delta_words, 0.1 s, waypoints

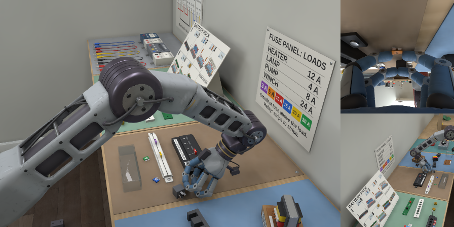R 51 669 678, -63 77 -10, 16 0 -99, 16, tips 18 -15 130, 18 16 130, -18 7 131, -18 -7 131. Base. Camera 681, 0 52 85, 100 1 0

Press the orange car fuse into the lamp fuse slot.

R up 3 tipaway 0 close 7t500503499i500495498m500496497r500503496 B500500499
